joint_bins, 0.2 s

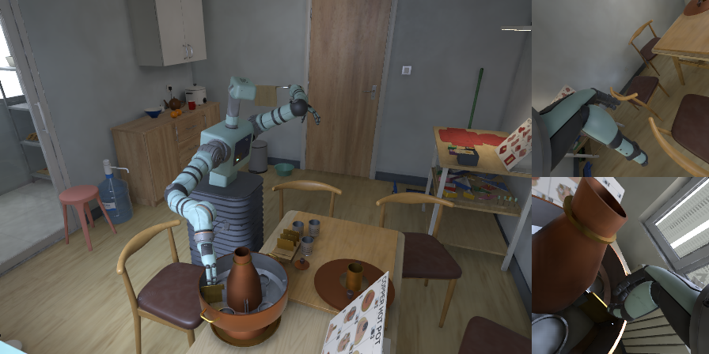R joints 4 78 26 65 74 -78 50, 395 -780 941, 3 -5 -100, 57 -82 6, 16, tips 12 26 104, 18 54 105, 4 54 105. L joints 125 16 88 123 35 145 9, 349 446 1128, 0 0 -100, -100 9 0, 81, tips 13 10 103, 18 -89 104, 3 -90 105. Torso joints 205. Base. Camera 876 -1447 1658, -36 83 -42, 92 39 -1

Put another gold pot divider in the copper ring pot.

128 128 129 129 129 127 129 50 128 128 128 128 128 128 128 128 128 128 128 128 128 128 128 128 255 128 128 128 128 128 128 128 128 128 128 128 128 128
